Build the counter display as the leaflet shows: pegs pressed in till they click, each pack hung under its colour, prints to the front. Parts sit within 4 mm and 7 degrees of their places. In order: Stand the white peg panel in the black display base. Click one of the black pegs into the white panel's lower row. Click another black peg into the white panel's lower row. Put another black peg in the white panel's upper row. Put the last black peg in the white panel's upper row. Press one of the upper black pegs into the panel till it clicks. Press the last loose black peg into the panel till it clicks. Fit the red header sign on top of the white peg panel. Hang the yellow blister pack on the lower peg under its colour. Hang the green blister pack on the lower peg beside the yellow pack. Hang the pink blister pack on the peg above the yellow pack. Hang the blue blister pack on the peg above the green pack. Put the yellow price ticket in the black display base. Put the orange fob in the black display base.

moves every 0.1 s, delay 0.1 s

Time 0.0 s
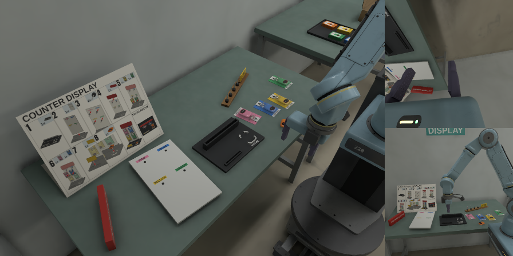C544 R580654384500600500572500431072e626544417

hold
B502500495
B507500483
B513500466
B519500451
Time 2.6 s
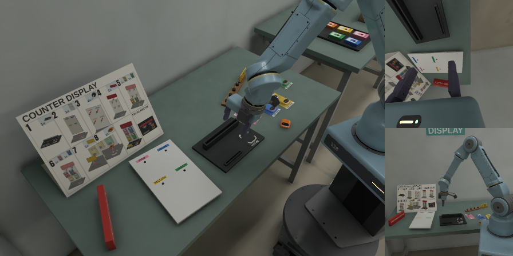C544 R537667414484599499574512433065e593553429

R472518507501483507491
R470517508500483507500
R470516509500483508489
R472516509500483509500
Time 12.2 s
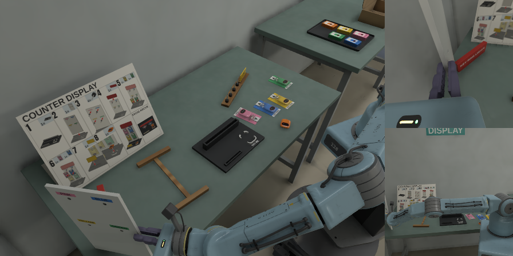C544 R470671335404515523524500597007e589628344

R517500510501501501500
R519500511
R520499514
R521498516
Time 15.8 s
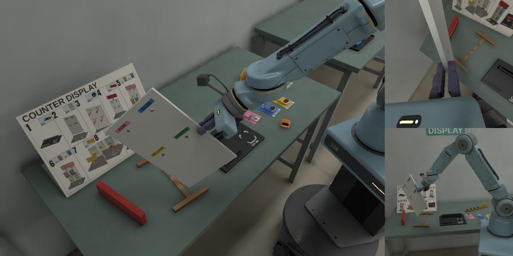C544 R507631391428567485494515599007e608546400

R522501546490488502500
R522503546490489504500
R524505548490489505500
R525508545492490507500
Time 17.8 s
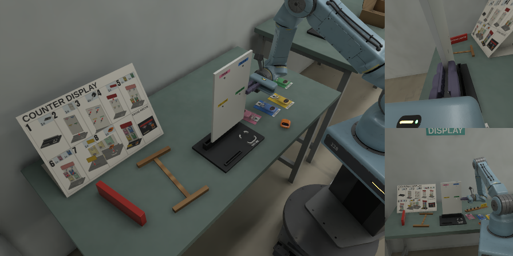C544 R546665465430500428428500570007e584587478

hold
hold
hold
R500499502499500501500
R500498504
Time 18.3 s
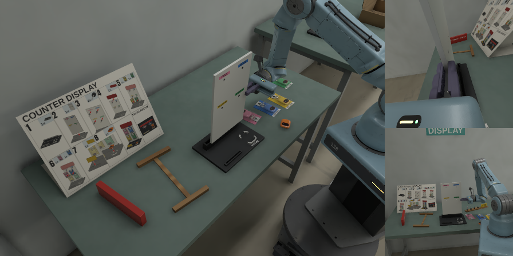C544 R545665465430500428428500570007e584587479

R501498505498500502500
R501497506
R500498506498500502500
R500498505
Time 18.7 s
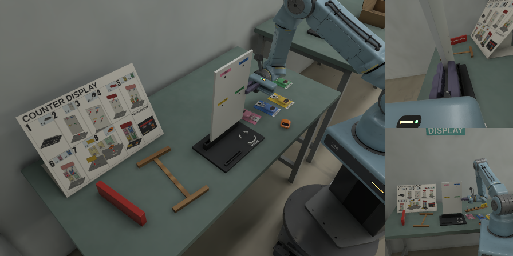C544 R546664467430498428428500570007e585588481

R500498505
R500497506498500502500
R501497506
R501498506
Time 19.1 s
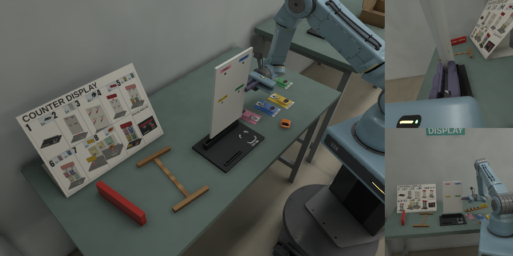C544 R546664470431495428428500569007e587588483

R500499505499499502500
R500501503498499502500
R502503502497500502500
R502504501497500503500
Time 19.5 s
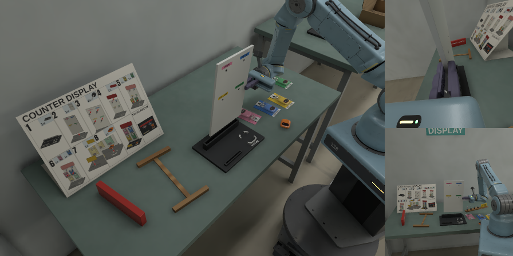C544 R546664471431493428427500569007e588590485

R501505501
R500505501
R501505500
R501506501
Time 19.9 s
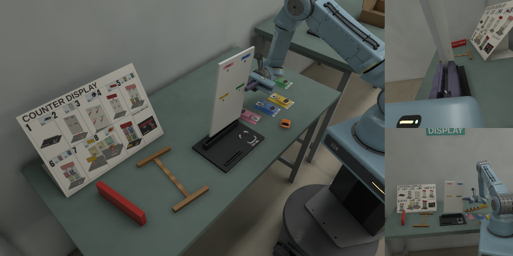C544 R546666472432491428427499569007e587593487

R501505501
R502503502
R503501503
R504500504
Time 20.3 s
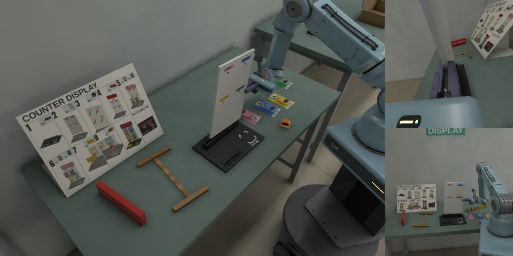C544 R547668472431491428427499569007e588595488

R503500502
R500502499501500499500
R498503497502500498500
R497503497502500498500
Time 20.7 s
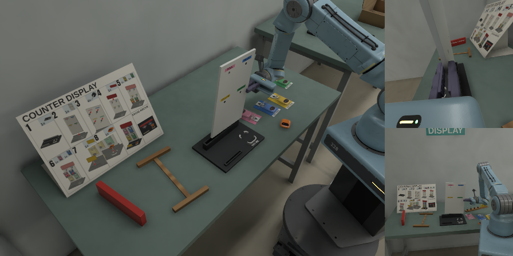C544 R547669473431493428428499569007e587594487

R497504498501500499500
R498505498501500499500
R500500500499500501500
R500500500499500500500
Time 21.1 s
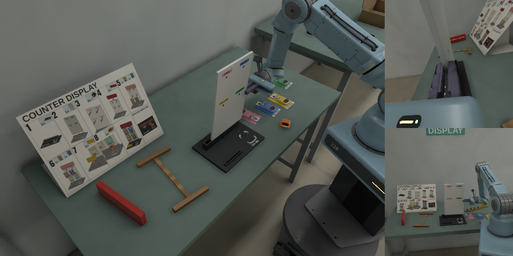C544 R547670472431496428427499569007e586594486

hold
hold
hold
hold
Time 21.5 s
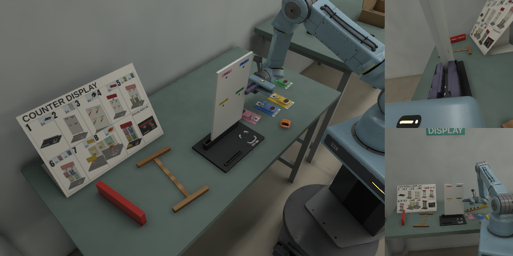C544 R547670472431496427427499569007e586594486

R500500500500500500500
R499502499500500499500
R498504498
R498506498501500499500
R500500500499500500500
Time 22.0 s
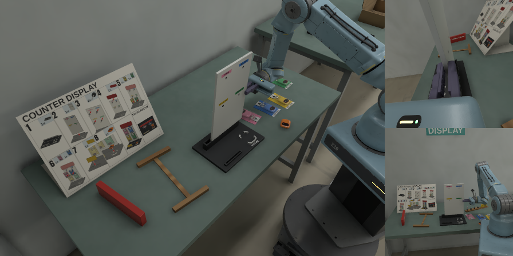C544 R546670472431497427427499569007e585594485

hold
hold
hold
hold
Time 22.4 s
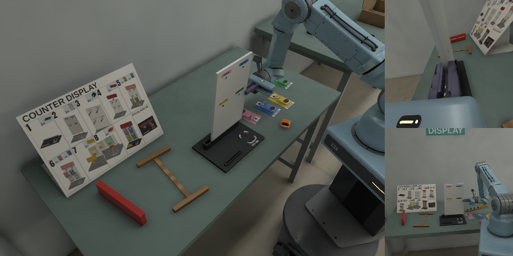C544 R546670472431497427427500569007e585594485

hold
R500501500
R499503499500500500500
R498505498
R500500500499500501500
hold
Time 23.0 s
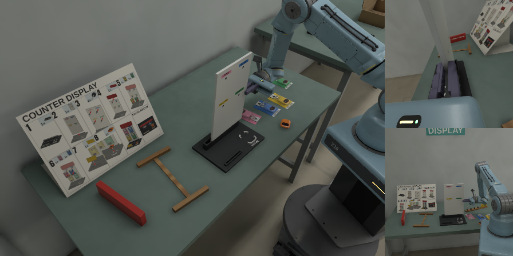C544 R546670472431497427427500569007e586594485

hold
R500500500500500500500
hold
hold
hold
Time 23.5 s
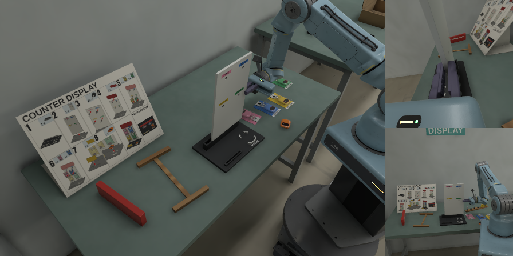C544 R546670472431497427427500569007e585594485

R499502499
R498505498501500499500
R500500500499500501500
hold
R500500500500500500500
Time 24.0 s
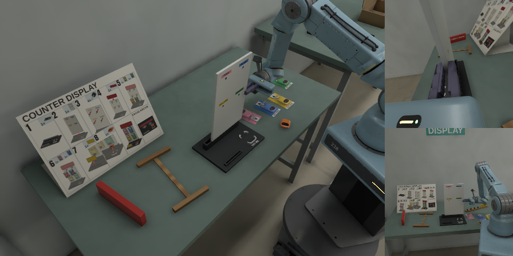C544 R546670472431496427427500569007e586594486

hold
hold
hold
hold
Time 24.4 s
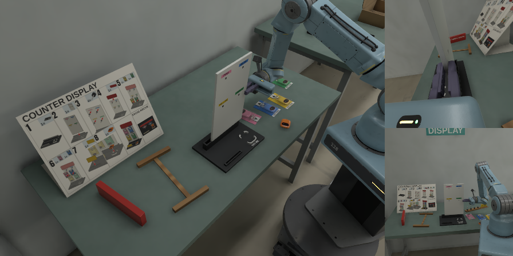C544 R546670472431497427427500569007e585594485

R500502500
R499504499500500500500
R500500500499500501500
R500500500499500500500
R500500500500500500500
